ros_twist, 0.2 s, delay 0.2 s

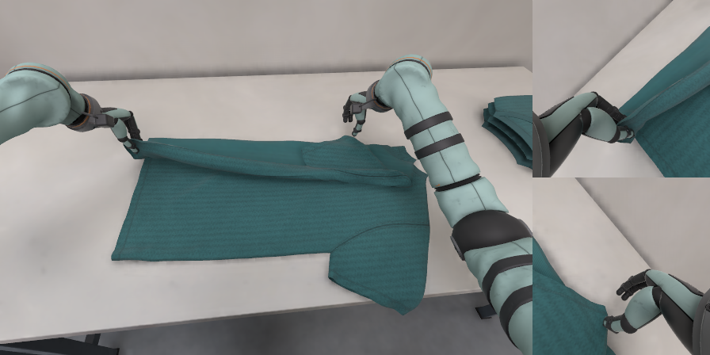R 686 -275 851, -1 0 -100, 100 6 0, 40, tips 12 13 104, 18 65 105, 3 65 105. L 627 235 869, -11 -16 -98, -98 18 8, 0, tips 13 -30 106, 19 -42 105, 4 -39 105. Base. Head -5 38. Camera 199 -7 1270, 62 -7 -78, -9 -100 2

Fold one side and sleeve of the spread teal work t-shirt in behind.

right_twist: {linear: {x: 0.000, y: 0.000, z: 0.000}, angular: {x: 0.00, y: 0.00, z: 0.00}}
right_gripper: {position: 0.040}
right_thumb: {thumb_x: 0.000, thumb_y: 0.000, thumb_z: 0.000}
right_index: {index_x: 0.000, index_y: 0.000, index_z: 0.000}
right_middle: {middle_x: 0.000, middle_y: 0.000, middle_z: 0.000}
left_twist: {linear: {x: 0.000, y: 0.000, z: 0.000}, angular: {x: 0.00, y: 0.00, z: 0.00}}
left_gripper: {position: 0.000}
left_thumb: {thumb_x: 0.000, thumb_y: 0.000, thumb_z: 0.000}
left_index: {index_x: 0.000, index_y: 0.000, index_z: 0.000}
left_middle: {middle_x: 0.000, middle_y: 0.000, middle_z: 0.000}
cmd_vel: {linear: {x: 0.000, y: 0.000}, angular: {z: 0.00}}
head: {pan: 0.00, tilt: 0.00}
